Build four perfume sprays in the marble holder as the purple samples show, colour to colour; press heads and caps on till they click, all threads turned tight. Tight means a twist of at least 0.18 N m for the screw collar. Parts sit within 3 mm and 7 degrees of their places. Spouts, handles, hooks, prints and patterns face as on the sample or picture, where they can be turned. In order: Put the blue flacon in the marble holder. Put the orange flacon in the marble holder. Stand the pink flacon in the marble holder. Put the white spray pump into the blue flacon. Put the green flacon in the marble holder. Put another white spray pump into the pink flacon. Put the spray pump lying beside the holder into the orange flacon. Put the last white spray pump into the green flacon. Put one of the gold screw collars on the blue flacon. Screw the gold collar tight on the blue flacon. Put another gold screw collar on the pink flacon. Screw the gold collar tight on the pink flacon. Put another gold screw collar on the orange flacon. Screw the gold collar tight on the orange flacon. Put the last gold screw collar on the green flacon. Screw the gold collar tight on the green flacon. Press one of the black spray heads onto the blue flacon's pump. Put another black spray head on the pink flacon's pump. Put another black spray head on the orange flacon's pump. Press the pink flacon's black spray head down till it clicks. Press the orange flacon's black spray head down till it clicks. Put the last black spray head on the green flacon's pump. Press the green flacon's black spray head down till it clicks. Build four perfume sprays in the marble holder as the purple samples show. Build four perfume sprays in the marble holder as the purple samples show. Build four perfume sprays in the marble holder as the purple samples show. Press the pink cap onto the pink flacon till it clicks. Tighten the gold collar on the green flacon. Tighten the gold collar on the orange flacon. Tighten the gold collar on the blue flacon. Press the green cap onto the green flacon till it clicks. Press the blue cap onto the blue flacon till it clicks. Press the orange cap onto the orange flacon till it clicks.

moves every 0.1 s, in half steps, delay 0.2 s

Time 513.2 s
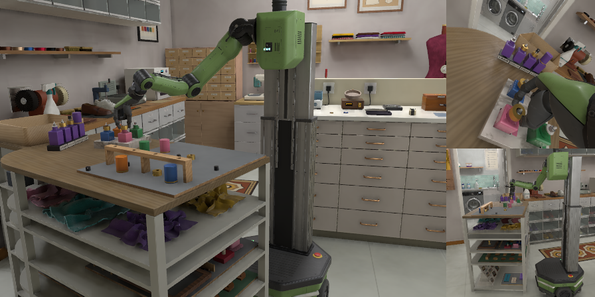C514 R392569651500600500409500542003t502534624i529561625m507543571r490540564e460532700

Rt513510497i493490496
Rt513512496i493489496
Rt512513496i494488496
Rt510514496i496487496
Rt508515495
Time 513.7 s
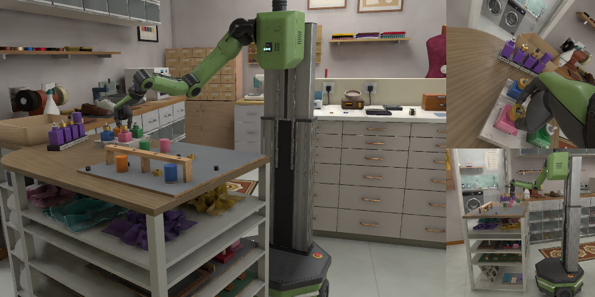C514 R392569651500600500409500541011t510528624i520566625m507543571r490540564e460532700

Rt501498499i498503500
Rt499495499i499506500
R501500498t497496500i501505500
Rt492498500i507502500
Rt486503500i513497500
